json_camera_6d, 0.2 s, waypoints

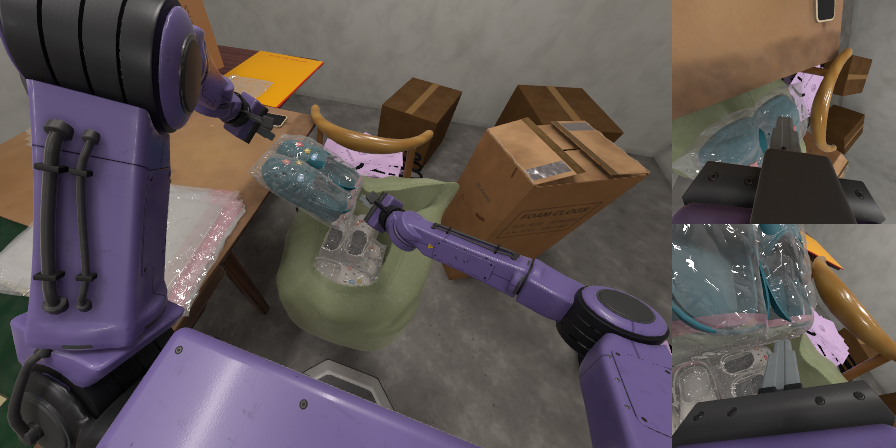R 89 -72 744, -39 -42 82, 55 -82 -16, 0. L -185 -245 679, 28 4 96, 55 -82 -13, 0. Camera 1320, 0 -59 -81
{"right": {"position": [0.089, -0.072, 0.744], "rotation": [-0.738, -0.387, -0.553, 0.550, -0.819, -0.162], "gripper": 0.000}, "left": {"position": [-0.185, -0.245, 0.679], "rotation": [-0.786, -0.565, 0.249, 0.551, -0.824, -0.130], "gripper": 0.000}}

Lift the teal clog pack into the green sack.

{"right": {"position": [0.118, -0.033, 0.772], "rotation": [-0.677, -0.453, -0.581, 0.611, -0.786, -0.099], "gripper": 0.000}, "left": {"position": [-0.130, -0.214, 0.679], "rotation": [-0.764, -0.604, 0.228, 0.606, -0.793, -0.071], "gripper": 0.000}}
